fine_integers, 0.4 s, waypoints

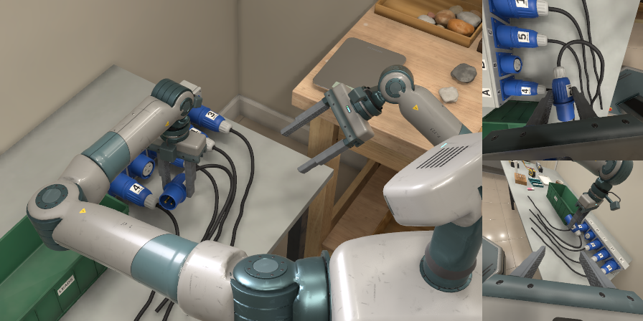R 595 149 931, -12 78 -61, 91 34 25, 87. L 580 414 830, -6 2 -100, -38 -92 0, 48. Camera -478 281 2072, 68 -1 -74, -2 -100 -1
59536,14945,93145,-12540,-20527,-8987,8745,57967,41384,83003,-30745,6076,906,4814

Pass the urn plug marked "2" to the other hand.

60176,21062,86526,-9780,-23542,-8377,6355,55848,34747,80765,-31701,10449,273,3811
